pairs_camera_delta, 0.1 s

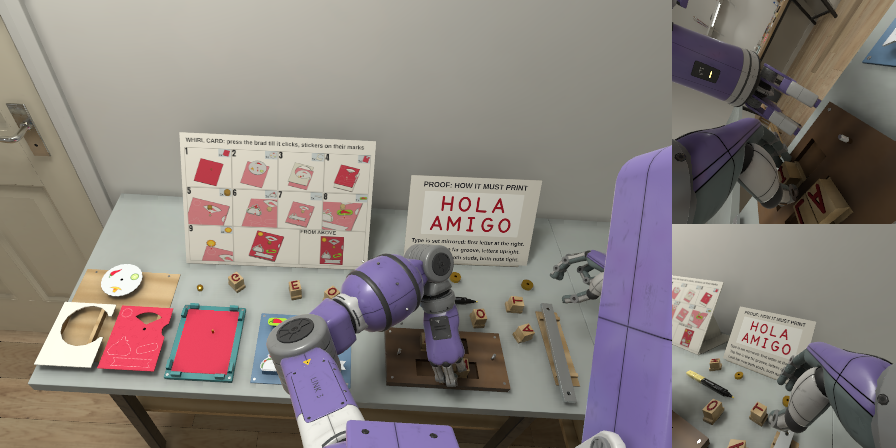R 458 124 946, -52 51 68, -9 -83 55, 36, tips 15 21 125, 24 72 125, 6 72 125, -10 41 66. L 218 274 920, 37 63 68, 6 -75 66, 31, tips 15 -24 124, 24 -70 125, 7 -70 125, -10 -40 65. Base. Camera 894, 5 -67 -74

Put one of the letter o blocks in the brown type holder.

R: position x=+0 y=+0 z=+0 grip=+1 thumb thumb_x=+0 thumb_y=-1 thumb_z=+0 middle middle_x=+0 middle_y=+0 middle_z=+0 ring ring_x=+0 ring_y=+0 ring_z=+0 | L: position x=+1 y=-15 z=-17 rotation rx=-0.3 ry=-0.6 rz=-0.2 grip=+4 thumb thumb_x=+0 thumb_y=+3 thumb_z=+0 index index_x=+0 index_y=-3 index_z=+0 middle middle_x=-1 middle_y=-3 middle_z=+0 ring ring_x=+0 ring_y=+0 ring_z=+1
